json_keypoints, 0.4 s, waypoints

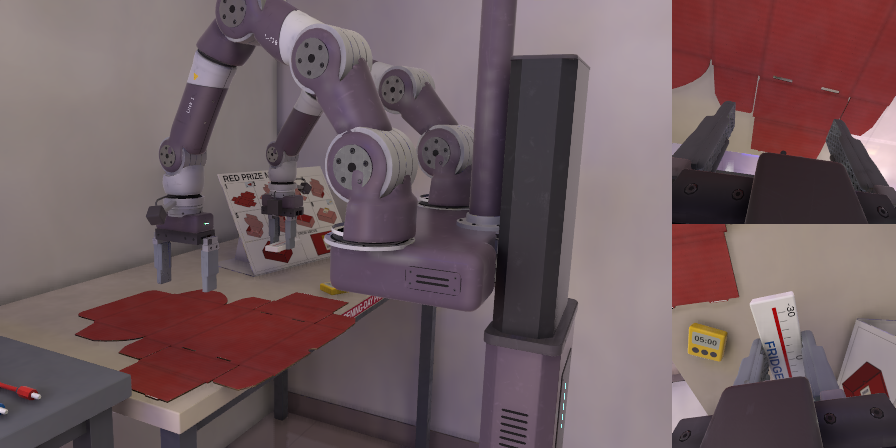R 504 -283 113, -1 0 -100, 100 0 -1, 35. L 428 159 137, -1 1 -100, -100 -1 1, 94. Base. Camera -275 950 435, 45 -88 -18, -89 -46 2
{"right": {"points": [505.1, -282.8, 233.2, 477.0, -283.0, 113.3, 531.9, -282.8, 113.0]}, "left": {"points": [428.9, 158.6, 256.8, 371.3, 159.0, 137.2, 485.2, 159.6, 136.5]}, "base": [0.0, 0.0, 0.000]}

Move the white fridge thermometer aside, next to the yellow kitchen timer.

{"right": {"points": [506.4, -282.5, 232.5, 482.9, -282.7, 112.7, 527.8, -282.6, 112.3]}, "left": {"points": [430.2, 158.8, 256.2, 372.2, 159.1, 136.7, 486.2, 159.7, 135.8]}, "base": [-24.5, 11.2, -0.046]}
